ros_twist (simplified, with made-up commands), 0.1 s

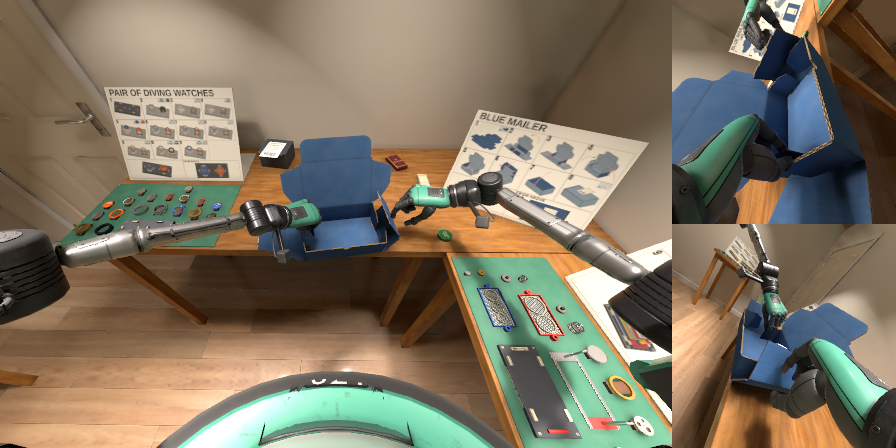R 521 -188 974, 10 42 -90, 19 88 43, 18, tips 15 23 124, 16 70 125, 6 43 74, -10 40 66, -21 39 60. L 533 78 923, 42 0 -91, -41 89 -19, 0, tips 15 -42 123, 16 -53 125, 6 -45 63, -10 -43 56, -22 -42 51. Base. Head 0 48. Camera 83 0 1449, 66 0 -75, 0 -100 0

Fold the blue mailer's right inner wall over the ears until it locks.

right_twist: {linear: {x: 0.014, y: 0.112, z: -0.026}, angular: {x: -0.02, y: 0.07, z: 0.34}}
right_gripper: {position: 0.024}
right_thumb: {thumb_x: 0.000, thumb_y: 0.000, thumb_z: 0.000}
right_index: {index_x: 0.000, index_y: 0.000, index_z: 0.000}
right_middle: {middle_x: 0.000, middle_y: 0.000, middle_z: 0.000}
right_ring: {ring_x: 0.000, ring_y: 0.000, ring_z: 0.000}
right_little: {little_x: 0.000, little_y: 0.000, little_z: 0.000}
left_twist: {linear: {x: 0.000, y: 0.000, z: 0.000}, angular: {x: 0.00, y: 0.00, z: 0.00}}
left_gripper: {position: 0.000}
left_thumb: {thumb_x: 0.000, thumb_y: 0.000, thumb_z: 0.000}
left_index: {index_x: 0.000, index_y: 0.000, index_z: 0.000}
left_middle: {middle_x: 0.000, middle_y: 0.000, middle_z: 0.000}
left_ring: {ring_x: 0.000, ring_y: 0.000, ring_z: 0.000}
left_little: {little_x: 0.000, little_y: 0.000, little_z: 0.000}
cmd_vel: {linear: {x: 0.000, y: 0.000}, angular: {z: 0.00}}
head: {pan: 0.00, tilt: 0.00}
